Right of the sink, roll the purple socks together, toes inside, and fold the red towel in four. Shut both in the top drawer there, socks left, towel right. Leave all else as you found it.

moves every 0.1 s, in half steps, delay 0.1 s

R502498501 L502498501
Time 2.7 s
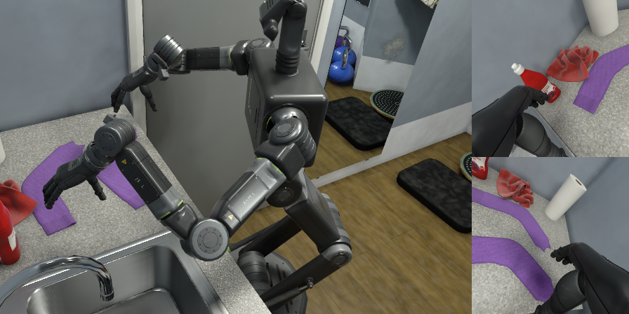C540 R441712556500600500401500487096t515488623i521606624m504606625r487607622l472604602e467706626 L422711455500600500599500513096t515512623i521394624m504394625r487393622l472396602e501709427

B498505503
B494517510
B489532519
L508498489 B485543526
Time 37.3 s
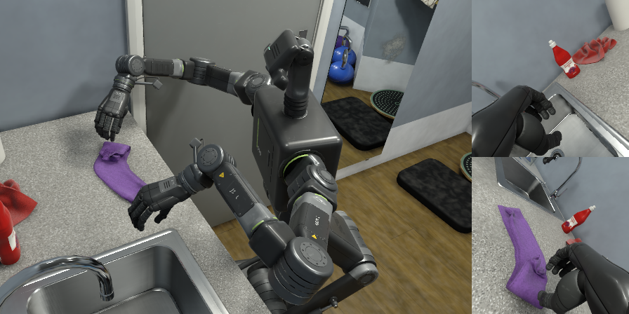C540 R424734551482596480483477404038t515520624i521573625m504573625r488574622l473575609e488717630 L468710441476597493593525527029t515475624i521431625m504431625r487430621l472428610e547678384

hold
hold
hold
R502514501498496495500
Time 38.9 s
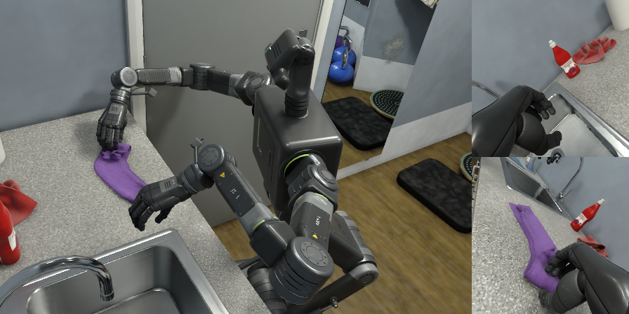C540 R425747552496597476487476404029t514523624i521567626m504567625r488568622l473571609e489722629 L468710441475597493593525527029t515475624i521431625m504431625r487430621l472428610e546678384

R500516496496500500500t500503501i500494500m500495500r500495500l500495500
R502516496t500503501i500494500m500495500r500495500l500495500
Rt500503501i500494500m500494500r500495500l500495500
R501516498498500499500t500503501i500493500m500494500r500495500l500495500
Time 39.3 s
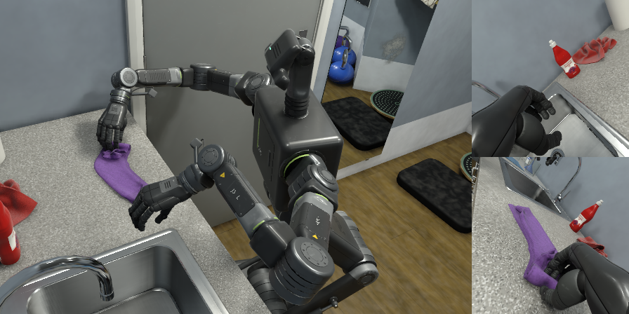C540 R425748552496597474487474404017t515530624i521561626m504562626r488562622l473564609e489722629 L468710441475597493593525527029t515475624i521431625m504431625r487430621l472428610e546678384

R501516498496500498500t500503500i500493499m500494499r500495500l500495500
Rt500504500i500492499m500494499r500494500l500495500
R501518498497500501500t500504500i500492499m500494499r500494500l500494500
Rt500504500i500496499m500494499r500494500l500494500
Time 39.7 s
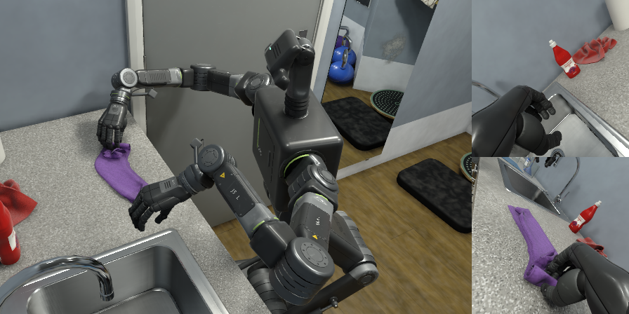C540 R425748551496596472487472405008t515533624i521557626m504557626r488555622l472558609e490723629 L468710441475597493593525527029t515475624i521431625m504431625r487430621l472428610e546678384

Rt500502499i500495498m500498499r500494500l500493500
R500514500t502519493i499486495m500494497r500495499l500494500
R501504498502498496500t504534484i498477491m501489495
R502482488515496497500t506544475i497472486m501486493
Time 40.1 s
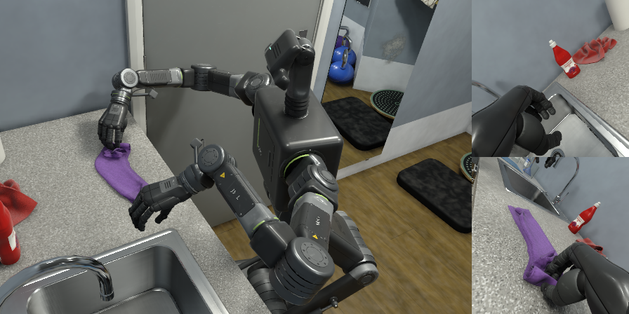C540 R425748551495596472487471405005t515535624i522554626m504555625r487549622l472550610e490723630 L468710441475597493593525527029t515475624i521431625m504431625r487430621l472428610e546678384

R501458478534494496500
R500446466549488497500t507543475i498471485
R500448459556480498500m502487494r500499500
R500462454559474500500
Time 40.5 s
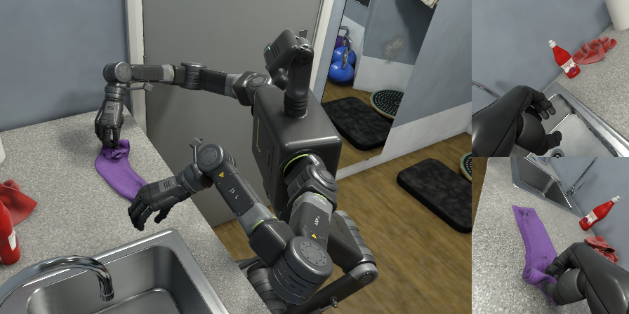C540 R425741548500600496493496400002t515537624i521554627m503553625r487548621l472549610e481718623 L468710441476597493593525527029t515475624i521431625m504431625r487430621l472428610e546678384

R501474453560470503500t506543474i497470485m502486493
R503490449558466506500
R504504446554464509500t506544474
R505520441547458510500
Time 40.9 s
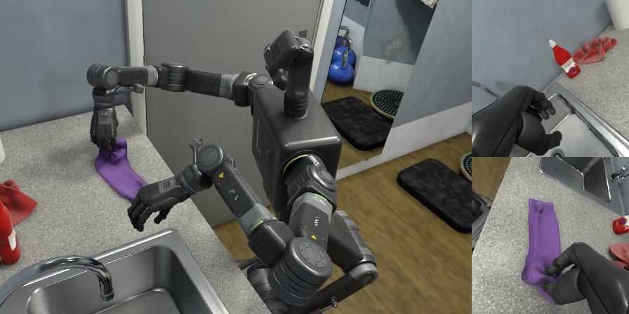C540 R425737539494593535514536408002t516537624i522553627m507553625r487547622l472549610e467709603 L467710440476597493593525527029t515475624i521431625m504431625r487430621l472428610e546678384

R506532439538454509500e474484413
R504534446525454509500
R505528457514460508500t505543476m498486493
R504516475505476503500t503531485i498483492m498494496r499507501l498507501
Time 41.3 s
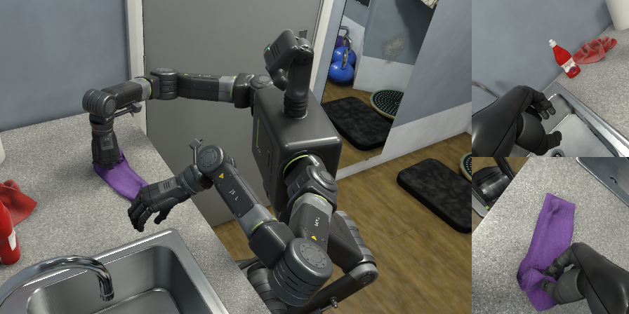C540 R424742528474582552536558427001t516537624i522553627m507553626r487547622l472549610e461706586 L468710440476597493593525527029t515475624i521431625m504431625r487430621l472428610e546678384

R506506489t500503497i499506499m498511499r499520501l497518501
R504498497t499482500i499520499m499516499r499523500l499526500
R506496497t499477501i497523500m499520500r500523500l501519499
R512490486495500497500t500477501i498520498m499516500r501513499l502511499
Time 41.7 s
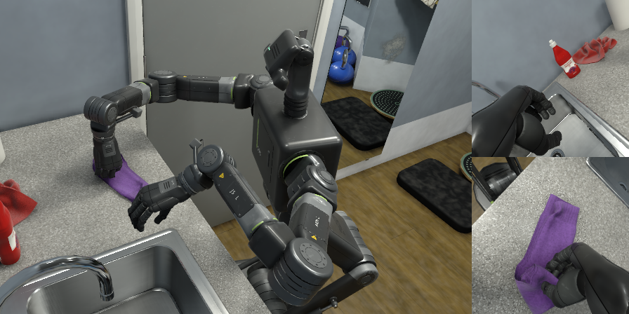C540 R425744525470581551541559431020t515531624i522565626m505566625r486567622l470570610e460706582 L468710440476597493593525527029t515475624i521431625m504431625r487430621l472428610e547678384

R518484476489500494500t500491500i499507499m500508500l502506499
R518468476479502489500t500499500m500502500
R514454483467504485500
R502452505458512486500i500499500
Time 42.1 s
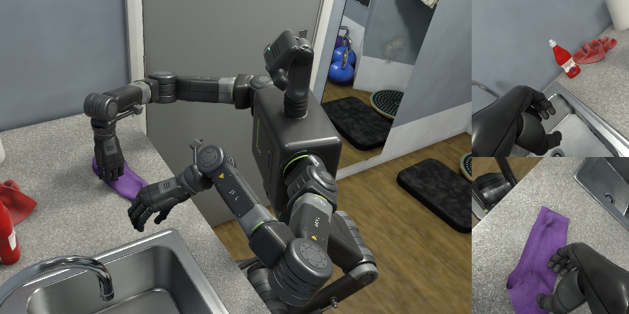C540 R428739520475587543544549425046t515516624i521577625m504577625r487577621l472578609e460706581 L468710440476597493593525527029t515475624i521431625m504431625r487430621l472428610e547678384

R493462530450518487500
R485476549447526489500
R483490557447532494500
R482498558448534495500e548544604
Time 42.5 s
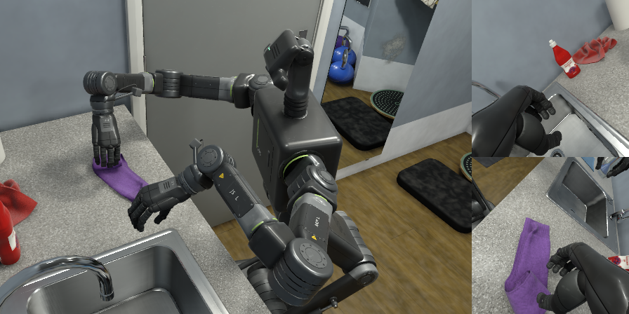C540 R426733525487598512534516407045t515517624i521577625m504577625r487577621l472579609e463710593 L468710440476597493593525527029t515475624i521431625m504431625r487430621l472428610e547678384

R483498557448534495500
R486498551454530496500
R490500540463524496500
R494500524479514498500
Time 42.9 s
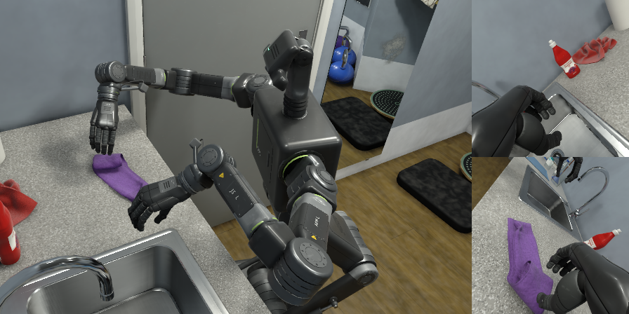C540 R423733534489598481513483402045t515517624i521577625m504577625r487577621l472579609e474719613 L468710441476597493593525527029t515475624i521431625m504431625r487430621l472428610e547678384

hold
hold
hold
hold
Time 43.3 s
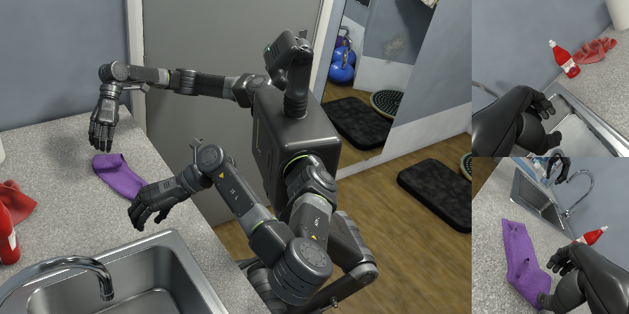C540 R422733536489596475508476403045t515517624i521577625m504577625r487577621l472579609e477721617 L467710440476597493593525527029t515475624i521431625m504431625r487430621l472428610e546678384

hold
R504498500
hold
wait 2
R503514499500502496500
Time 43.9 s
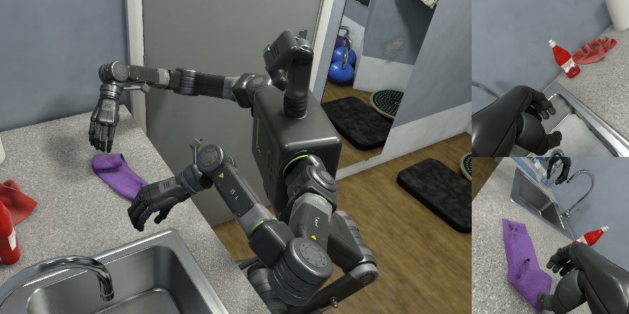C540 R423733536489596476508476403045t515517624i521577625m504577625r487577621l472579609e477721617 L468710441476597493593525527029t515475624i521431625m504431625r487430621l472428610e546678384

R504530497500504491500
R505546496500506487500
R503550495501506485500
R502548496500504487500
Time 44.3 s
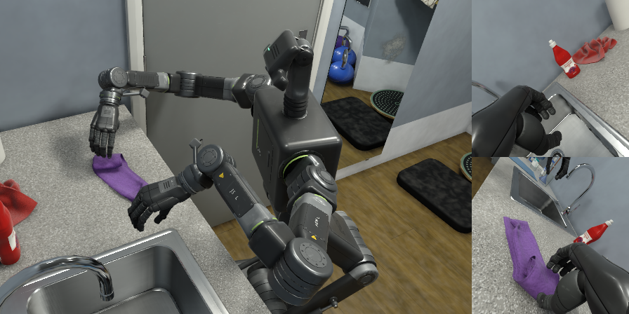C540 R423740535495597476504476403045t515517624i521577625m504577625r487577621l472579609e478723616 L468710441476597493593525527029t515475624i521431625m504431625r487430621l472428610e546678384

R504542497500502491500
R503528499500502496500
R503518499t500503500i500498500m500497500r500497500l500497500
R502514501t500505500i500496500m500495500r500495500l500495500
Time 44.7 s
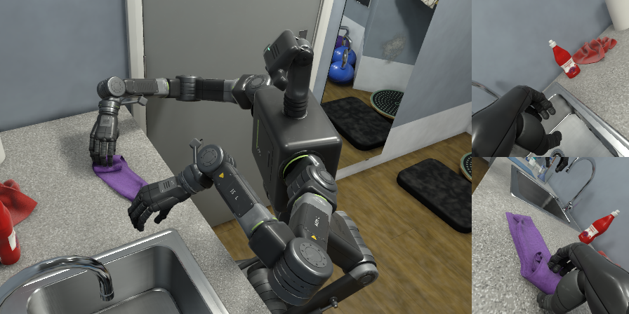C540 R424747535500597476500476403044t515518624i521577625m504577625r487577621l472579609e478727615 L468710441476597493593525527029t515475624i521431625m504431625r487430621l472428610e546678384

R502516501498500499500l500495500
Ri500496500m500495500r500495500l500495500
Rt500504500i500496500m500495500r500495500l500495500
R501516498498500499500t500503500i500496500m500495500r500495500l500495500
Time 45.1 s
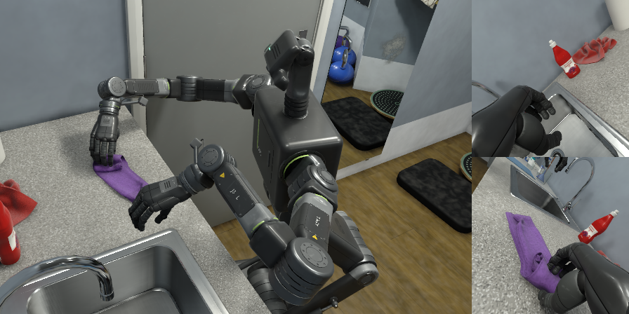C540 R424747535500597475500475403036t515522624i521573625m504572625r487571621l472572609e479727616 L468710441475597493593525527029t515475624i521431625m504431625r487430621l472428610e546678384

Rt500503500i500496500m500495500r500495500l500495500
R502516501498500499500t500503500i500496500m500495500r500495500l500495500
Rt500503500i500496500m500495500r500495500l500495500
R501516503498500499500i500495500m500495500r500495500l501495500
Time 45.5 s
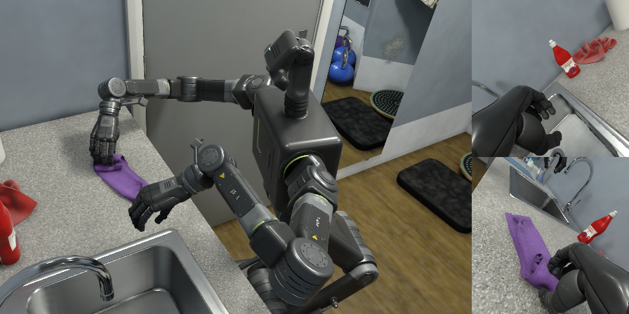C540 R424747535499596474500474404030t515525624i521570625m504568625r487566622l472566609e479728616 L468710440476597493593525527029t515475624i521431625m504431625r487430621l472428610e546678384

Rt500503501m500499500r500494500l501495500
R501518503i500495500r500494500l500495500
R501518503501498498500t500504501i500494500r500494499l500495500
R501520503499498497500t500505500r501493499l500495500
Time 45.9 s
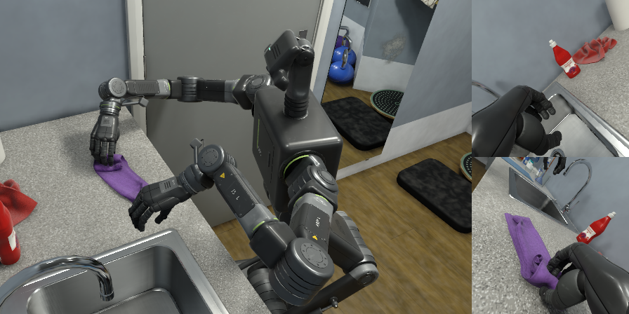C540 R424747535499596472500472404025t515528624i521568626m504567625r487561623l472560609e479728616 L468710440475597493593525527029t515475624i521431625m504431625r487430621l472428610e546678384

Rt500505500i500498499r501493499l500495500
R501514503t500506500r501493499l500495500
R502504501505500498500t500505500r500498499l500495500
R511480497518500501500t500506500i500498500l500495500
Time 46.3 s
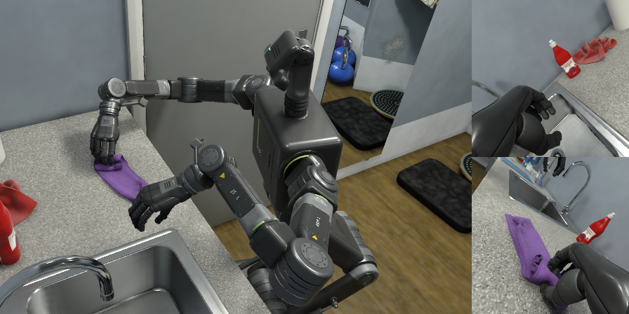C540 R424747535500596471501471404020t515533625i521568626m504567625r487559623l472553609e480728616 L468710440475597493593525527029t515475624i521431625m504431625r487430621l472428610e546678384

R520456488531496501500t500507499i500499500e469452486
R526444478546488502500t499507499
R527442467556478505500t499507499
R526456460560472507500
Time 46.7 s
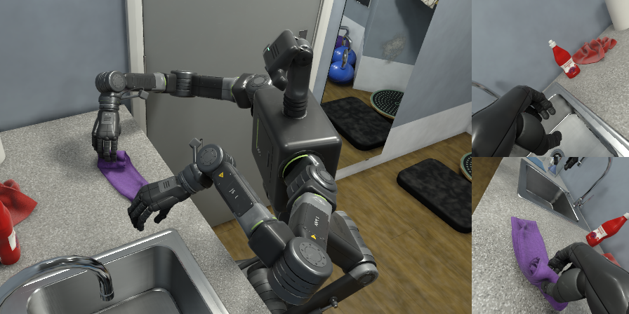C540 R427740532500600495506495400015t515538625i521568626m504567625r487558622l472549609e474721612 L467710441476597493593525527029t515475624i521431625m504431625r487430621l472428610e546678384

R527470455561468510500t500507500
R529490454557466513500t500507500
R534502450553462515500t500507499
R538520446543456517500t500511496i500493499m500497499r500503499l500508500e479464418
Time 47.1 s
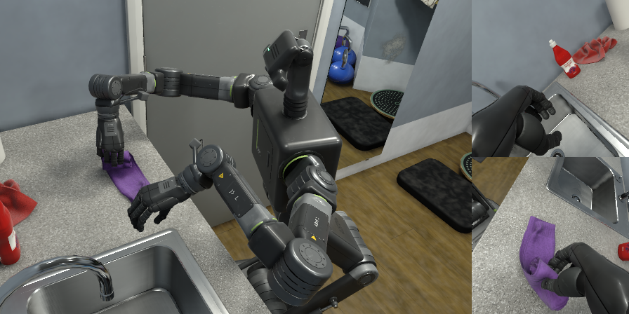C540 R432735525489593535527536411013t516540626i521569626m504567626r487558622l472549609e463709594 L467710440476597493593525527029t515475624i521431625m504431625r487430621l472428610e546678384

R541532445534452516500t502530487i500482495m500490497r500501499l500512500e485466431
R537536452523454512500t505543475i499474491m501486495r501497499e492482448
R531530464512462507500t506546472i499473490m501485495r501493498
R518516480504476502500t503530484i500482494m501493497r501499499l500506501
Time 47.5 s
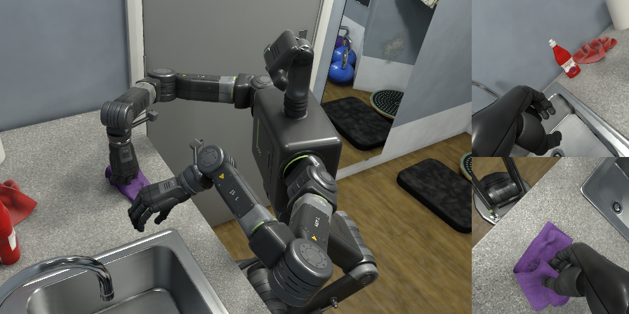C540 R438741514467581548547558433007t516544625i520567626m504565625r487560622l472560609e459703579 L468710440476597493593525527029t515475624i521431625m504431625r487430621l472428610e546678384

R509504491t499498498i501499499m500505500r500510500l500512501
R504498497t498475500i501511500m500514500r500516500l499515501
R506496497t498469499i500513500m500514500r500514500l499516499
R513492489496500498500t499469498i501513500m500511500r500513500l501510499
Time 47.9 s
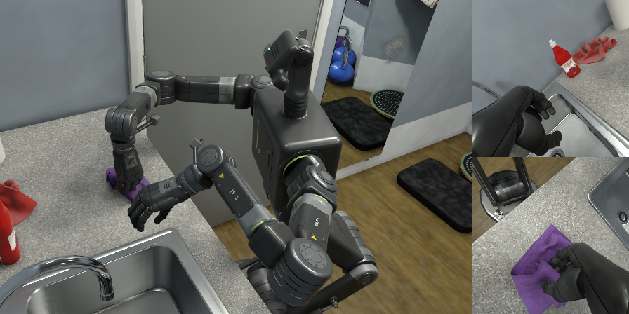C540 R440742512463581546552559438026t516532625i521572625m504573625r488571622l471574611e459704576 L468710440476597493593525527029t515475624i521431625m504431625r487430621l472428610e546678384

R519486481491500495500t500487499i500505500m500504500r500507500
R521472477483500489500t500498500i500501500
R518458483476500480500i500499500m500499500
R504452502466498475500t500503500i500499500
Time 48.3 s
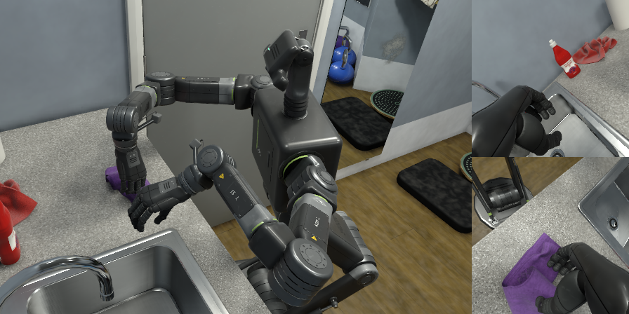C540 R444739507468586539555551434053t515512624i521580625m504580625r487580622l473582610e459704575 L468710440476597493593525527029t515475624i521431625m504431625r487430621l472428610e546678384

R487456520459494471500
R471472541455492469500t500501500
R461488552453490470500
R458498557450488471500
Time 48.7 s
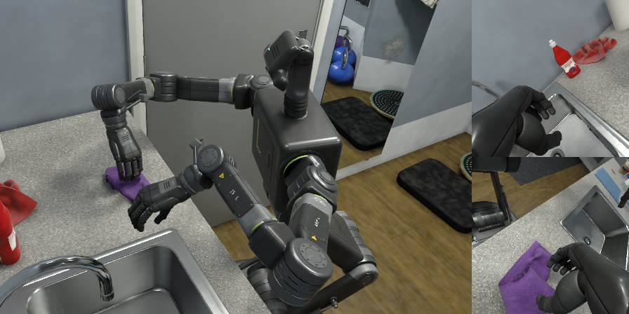C540 R441732511486598511565518426050t515514624i521580625m504580625r487580621l473582610e460707583 L468710440476597493593525527029t515475624i521431625m504431625r487430621l472428610e546678384

R460500553452488472500
R466500545459488475500
R473500538468492480500
R484498521482494490500
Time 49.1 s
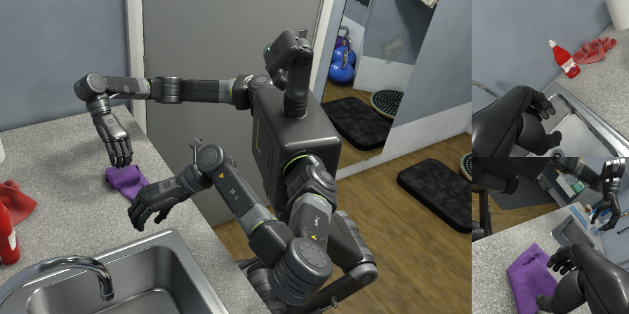C540 R434732520505598478571481432050t515514624i521580625m504580625r487580621l473582610e463715592 L468710440476597493593525527029t515475624i521431625m504431625r487430621l472428610e547678384

R495498509495498497500
R502498501500500500500
hold
R502498501
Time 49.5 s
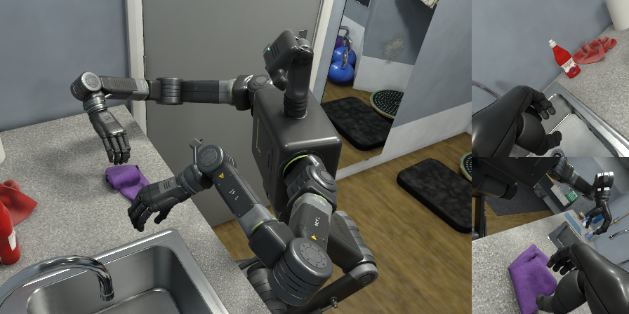C540 R432732521508596473571476434050t515514624i521580625m504580625r487580621l473582610e464717592 L468710440476597493593525527029t515475624i521431625m504431625r487430621l472428610e547678384

R504502502501506498500
R506512501502518496500e509506525
R509524505504532493500
R512534507505544491500
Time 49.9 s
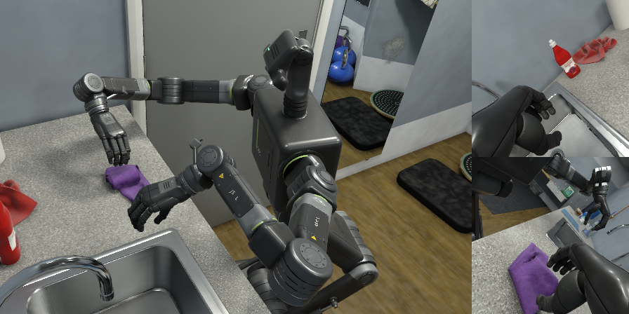C540 R433734521508596474565475428050t515514624i521580625m504580625r487580621l473582610e465718594 L467710440476597493593525527029t515475624i521431625m504431625r487430621l472428610e546678384

R514538508506550489500
R514540508506552489500
R513538505505546491500
R512536504504538493500
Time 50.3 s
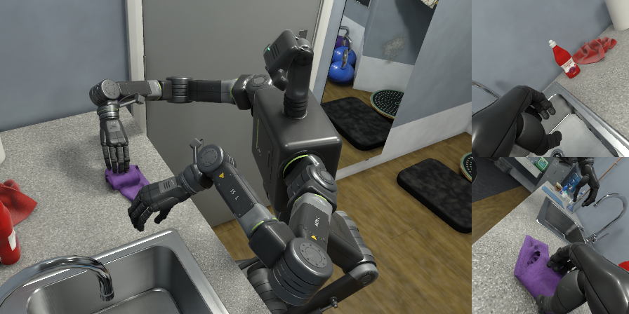C540 R435742523506597476535475409050t515514624i521580625m504580625r487580621l473582610e471723606 L468710441476597493593525527029t515475624i521431625m504431625r487430621l472428610e547678384

R508532502503526495500
R505526503501514498500
R504518502t500505500i500495500m500495500r500495500l500497500
R502514501m500495500
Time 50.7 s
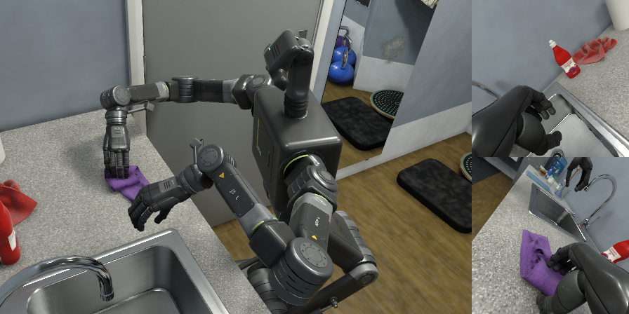C540 R436747523504597476519475405050t515515624i521580625m504580625r487580621l473581610e476726612 L468710440476597493593525527029t515475624i521431625m504431625r487430621l472428610e546678384

R500516500i500495500r500495500l500497500
R500516500499500497500t501504500i500495500m500495500r500495500l500496500
Rt500504500i500495500r500495500
Rt500504500i500494500m500495500r500495500l500497500
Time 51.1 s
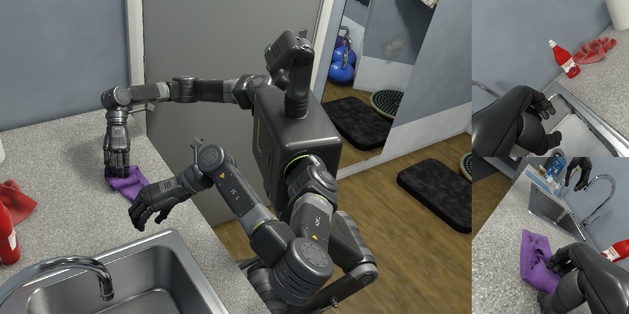C540 R436747523505597475518475405042t515519624i521576626m504576625r488573622l472577610e476726612 L468710440476597493593525527029t515475624i521431625m504431625r487430621l472428610e546678384

R502516501498498499500i500494500m500495500r500495500l500496500
Rt500503500i500494499r500495500l500496500
R501516503t500503500i500493499m500495500r500495500l500496500
R499518502t500503500m500495500r500495500l500496500
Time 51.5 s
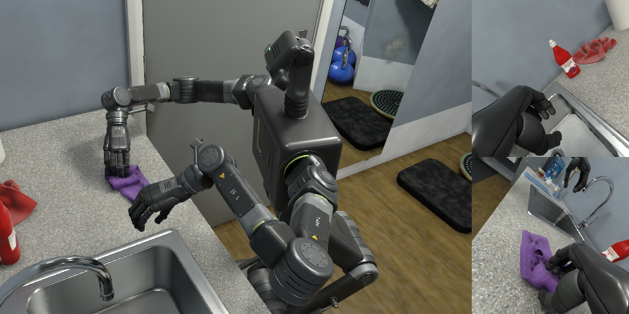C540 R437747523505596474518473405036t515522624i521573626m504572625r488567622l472572610e476727612 L468710440476597493593525527029t515475624i521431625m504431625r487430621l472428610e546678384

Rt500503500i500499500m500495500r500495500l500495500
R501518503501500498500t500503500m500495500r500495500l500495500
Rt500503500m499500500r500494500l500494500
R501518503500498500500t500503501m500501500r500494500l500494500
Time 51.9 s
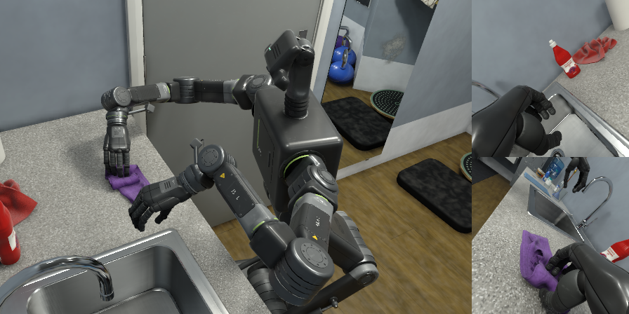C540 R437747523505596473518472406031t515525624i521572625m504570625r487562622l472566610e477727612 L468710440475597493593525527029t515475624i521431625m504431625r487430621l472428610e546678384

R499518502500498500500t500503501i500499500r500494499l500494500
R499520502t500503500i500499500r500494499l500494500
R500516500t500505500i500499500r500494500l500494500
R501510498l500494500
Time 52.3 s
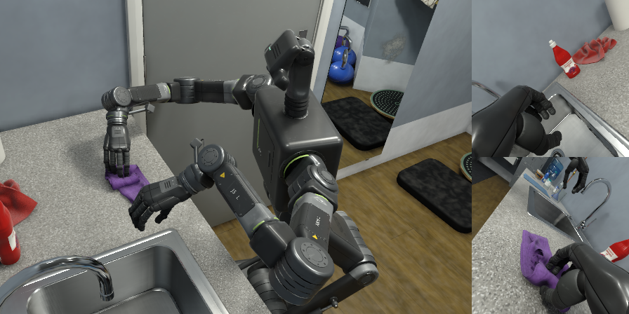C540 R436748523505596471518471406028t515530624i521574626m504572625r487555621l472559610e477728613 L468710441475597493593526527029t515475624i521431625m504431625r487430621l472428610e546678384

R505492496509498500500t500503500i500499500m500500501r500495500l501494500
R515466490521498502500t500504500r500494499l501494500e477462488
R523444478536494508500t500505500m500501500l501495499
R528434465550490513500
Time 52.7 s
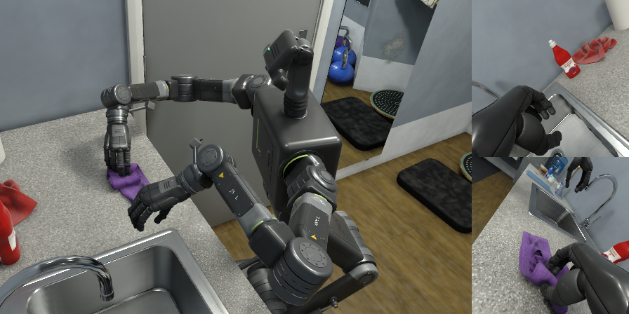C540 R438744522504598481519480404024t515533624i521573626m504571626r487549622l473551610e475725612 L467710441476597493593525527029t515475624i521431625m504431625r487430621l472428610e546678384

R531444455558486515500t500505500
R532460449561482517500t500505500
R536480442562480520500t500505500
R539498437559478521500t500505500
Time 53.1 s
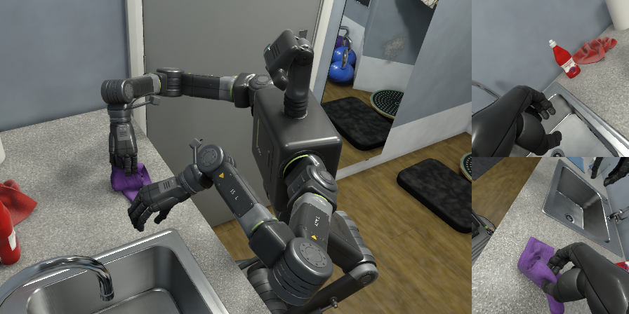C540 R443734514493598521529522407019t515539625i521573626m504572625r487547621l473549609e464710596 L468710440476597493593525527029t515475624i521431625m504431625r487430621l472428610e546678384

R543516433550474520500t500506500
R546532432538472518500t500506500
R542538439525474513500e498484410
R535534453514478508500t501508496i500494499m500497499r500519500l498512501e501478439
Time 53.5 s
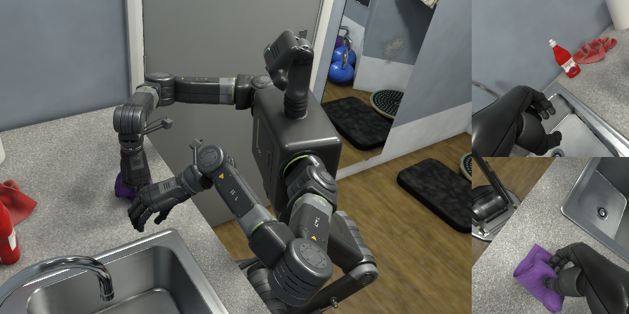C540 R451738501475584548539555426013t515544625i521573626m504572625r487547621l473549609e459702571 L468710440476597493593525527029t515475624i521431625m504431625r487430621l472428610e546678384

R523520469507484504500t500501498i500497500m500501500r500518501l498513502e502478462
R514508487t499476503i500512502m500514502r500529503l497526502
R506498497t499449502i500530500m500526502r500537502l499535498
R505498498t500445499i500532498m500530500r501538499l500534495
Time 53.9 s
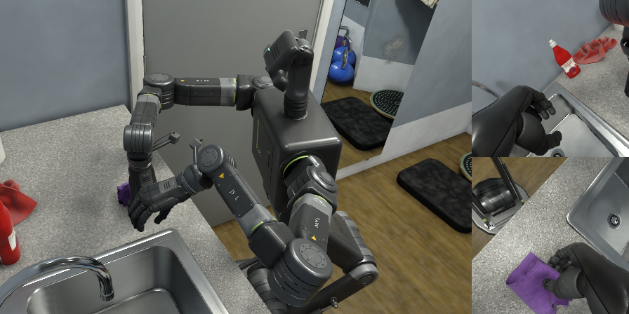C540 R455742495468580550544560433029t515535626i521578627m504579626r487573624l470570611e459698562 L468710440476597493593525527029t515475624i521431625m504431625r487430621l472428610e546678385

R507494490495500497500m500522499l502526492
R517486477491500495500m500511498r501513497l502514494
R520474476482500490500i500505499m500507499r500505499l502507496
R514454483470498484500i500502499m500503499l501503498
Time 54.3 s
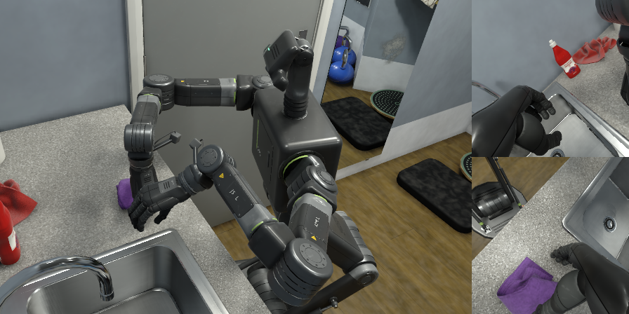C540 R457740492470583547546556431096t515489623i521605624m504605626r488606622l471602604e459698560 L468710440476597493593525527029t515475624i521431625m504431625r487430621l472428610e546678384

R495446513456498481500m500501500
R470450552444496481500m500499500
R453468579443496487500i500502499
R448482583447496492500
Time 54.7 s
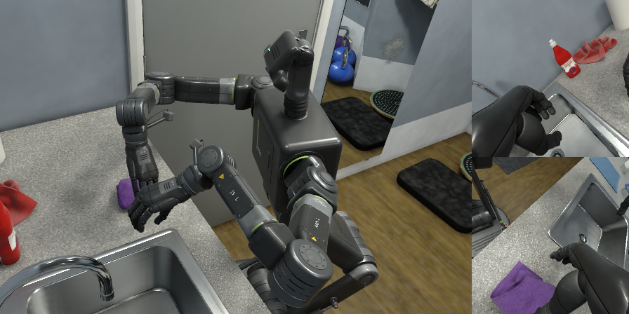C540 R454731495480597517552525419096t515488623i521602625m504607625r488607622l473602603e459702573 L468710440476597493593525527029t515475624i521431625m504431625r487430621l472428610e546678385

R462492561463496496500e522536589
R482496529483498498500e513512543
hold
hold
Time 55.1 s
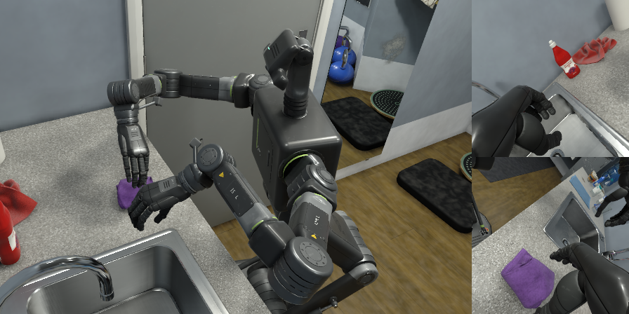C540 R448730505483598495555505416096t515488623i521601626m504606625r488607622l472602603e463709592 L468710441476597493593525527029t515475624i521431625m504431625r487430621l472428610e547678384

R502498501
hold
hold
R503498504
